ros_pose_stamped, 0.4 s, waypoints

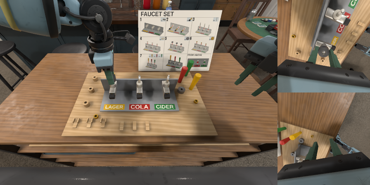R 405 -324 194, 0 0 -100, -86 -50 0, 40. L 496 105 144, 0 0 -100, -99 -13 0, 34. Base. Head 0 51. Camera 185 0 436, 63 0 -78, 0 -100 0
right_pose: {position: {x: 0.4054, y: -0.3242, z: 0.1941}, orientation: {x: 0.867, y: -0.499, z: 0.003, w: 0.001}}
right_gripper: {position: 0.0400}
left_pose: {position: {x: 0.4957, y: 0.1050, z: 0.1441}, orientation: {x: -0.753, y: 0.659, z: -0.002, w: 0.000}}
left_gripper: {position: 0.0343}
base: {forward: 0.0000, left: 0.0000, turn_left: 0.000}
head: {pan: -0.001, tilt: 0.891}

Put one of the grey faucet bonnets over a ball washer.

right_pose: {position: {x: 0.4060, y: -0.3238, z: 0.1938}, orientation: {x: 0.864, y: -0.503, z: 0.001, w: 0.003}}
left_pose: {position: {x: 0.4957, y: 0.1049, z: 0.1337}, orientation: {x: -0.750, y: 0.662, z: -0.002, w: 0.001}}
left_gripper: {position: 0.0000}
base: {forward: -0.0007, left: -0.0002, turn_left: 0.000}
